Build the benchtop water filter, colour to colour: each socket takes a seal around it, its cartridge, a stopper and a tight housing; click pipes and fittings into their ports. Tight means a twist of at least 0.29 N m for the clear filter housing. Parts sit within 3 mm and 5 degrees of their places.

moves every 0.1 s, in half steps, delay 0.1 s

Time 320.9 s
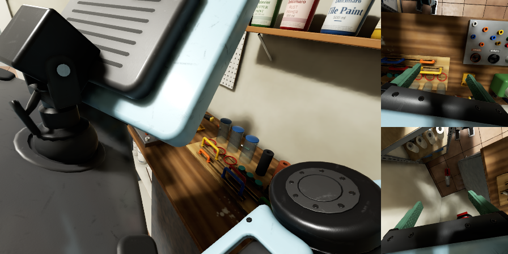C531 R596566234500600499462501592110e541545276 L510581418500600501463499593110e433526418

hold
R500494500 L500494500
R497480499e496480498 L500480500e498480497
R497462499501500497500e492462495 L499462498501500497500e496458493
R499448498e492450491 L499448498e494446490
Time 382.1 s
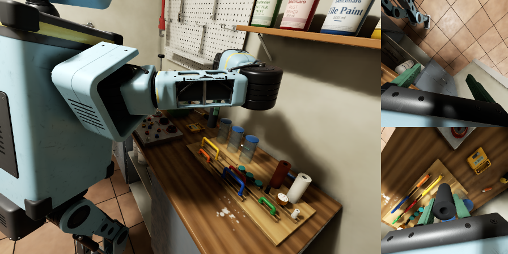C531 R533589434501600500497500600041e545531357 L329591477500600500410500543110e274568431

R404526570e484492591
R404524570e478494592
R404526570e470498594
R404526570e463502596
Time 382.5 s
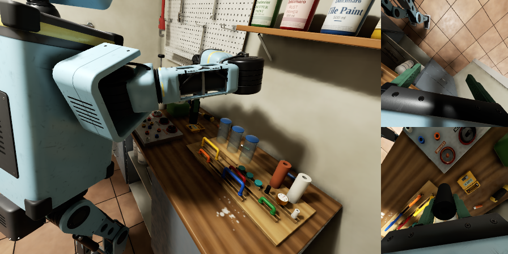C531 R509596451500600500497500600041e540530378 L329590477500600500410500543110e274568432

R406524569e456504596
R404528568e450510595
R406524567e443510591
R412522566e438510582
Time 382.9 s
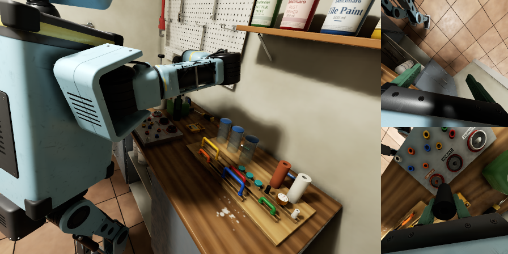C531 R490601464500600500497500600041e529531399 L329591477500600500410500543110e274568432

R422522557
R444516539
R467510523
R488504509
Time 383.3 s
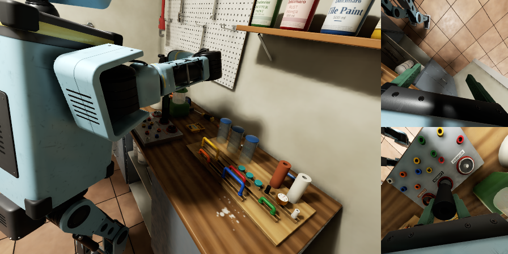C531 R477605474501600500497500600041e519534410 L329591477500600500410500543110e274568431

hold
R502498500
R500498500
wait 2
R500502500
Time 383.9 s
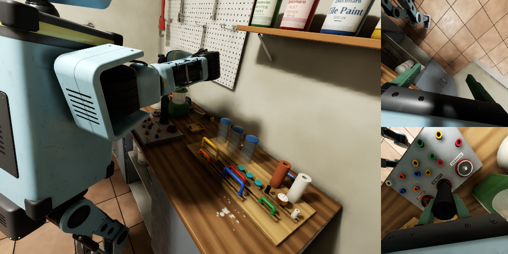C531 R477605474500600500497500600041e519534411 L329591477500600500410500543110e274568431

R502508500
R502512500
R500512500
R500510500
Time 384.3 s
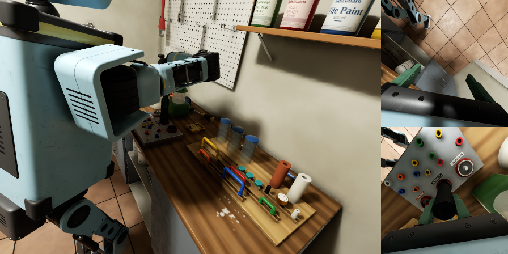C531 R477607474500600500497500600041e519535411 L329591477500600500410500543110e274568431

R500510500
R500510500
R500512500
R500510500
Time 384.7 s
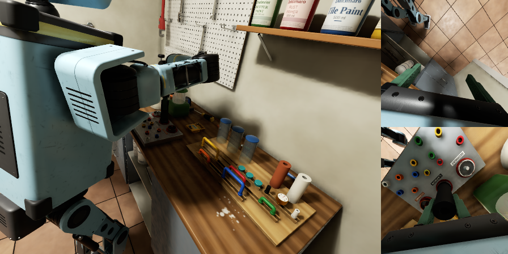C531 R477610474500600500497500600041e518537411 L329591477500600500410500543110e274568431

R500510500
R500510500
R500512498
R500510500
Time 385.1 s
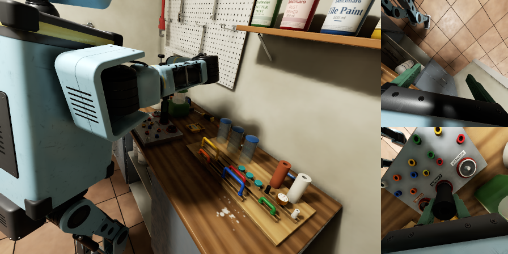C531 R477612474500600500497500600041e518538411 L329591477500600500410500543110e274568431

R500510500
R500510500
R500512500
R500512500
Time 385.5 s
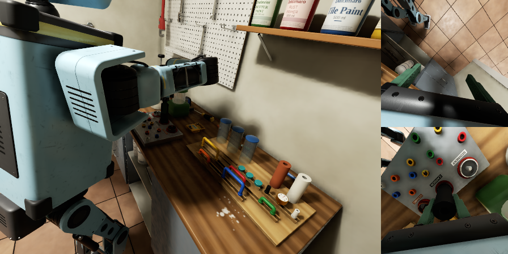C531 R477614474500600500497500600041e518539412 L329591476500600500410500543110e274568431

R500500500
hold
hold
hold
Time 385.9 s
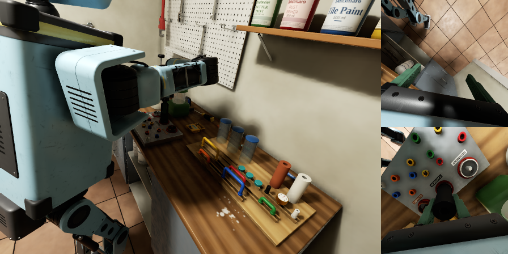C531 R477614474500600500497500600041e518539412 L329591477500600500410500543110e274568431

R500500500500500500500
hold
R500500500500500500519
hold
hold
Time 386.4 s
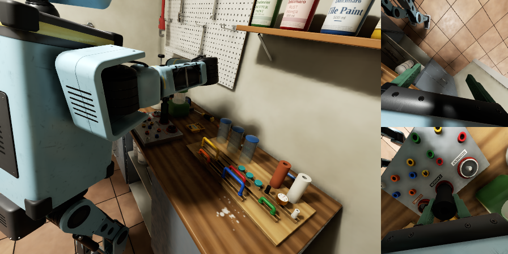C531 R477614474500600500497500600057e518539411 L329591477500600500410500543110e274568431

hold
R500498500
R500486500
R500468500
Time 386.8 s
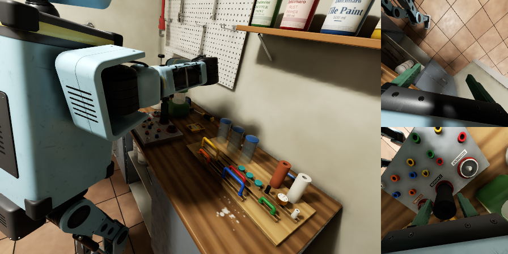C531 R477613474500600500497500600060e518538411 L329591477500600500410500543110e274568431

R500446500
R501434498
R509444494
R517464487
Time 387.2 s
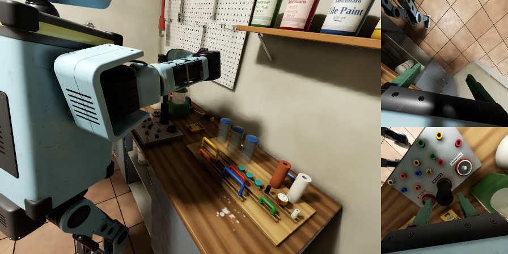C531 R477600473500600500497500600060e520532409 L329591476500600500410500543110e274568431

R529478476
R545482466
R565492448
R584500433e558496421
